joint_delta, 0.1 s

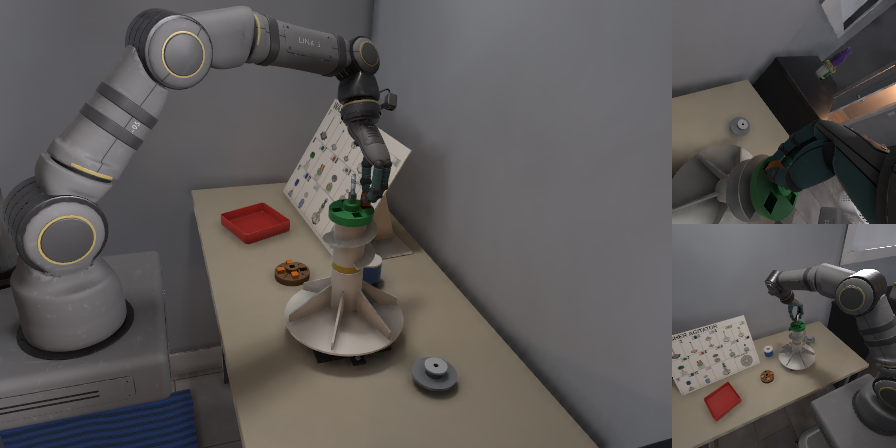R joints -20 33 -1 71 -30 90 108, 516 74 285, -8 7 -99, 7 -99 -8, 9, tips 13 28 104, 18 50 105, 4 49 105. Torso joints 499. Base. Camera 193 -678 657, 30 83 -47, 95 -31 5

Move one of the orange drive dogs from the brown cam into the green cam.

R514506505492514497469491t501510497i500494498m500497499 B500500500
